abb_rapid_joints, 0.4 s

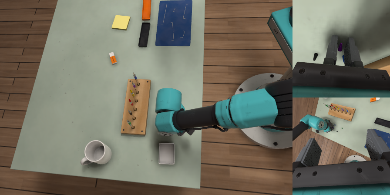R joints -18 5 106 -16 30 -161, 588 -209 1261, 64 32 -70, 16 -94 -30, 94. L joints -4 59 76 153 -50 127, 703 94 813, -1 0 -100, 97 26 -1, 18. Camera 731 385 1783, 5 -39 -92, -96 25 -15
T_ROB_R: MoveAbsJ [-18.1,5.2,106.4,-15.7,30.3,-161.0], vmax, fine, tool0;
T_ROB_R: g_MoveTo 94.0;
T_ROB_L: MoveAbsJ [-3.6,58.7,76.3,153.5,-50.0,126.6], vmax, fine, tool0;
T_ROB_L: g_MoveTo 17.7;

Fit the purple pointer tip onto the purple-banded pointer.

T_ROB_L: MoveAbsJ [-3.6,58.6,76.3,153.5,-50.0,126.6], vmax, fine, tool0;
T_ROB_L: g_MoveTo 0.0;
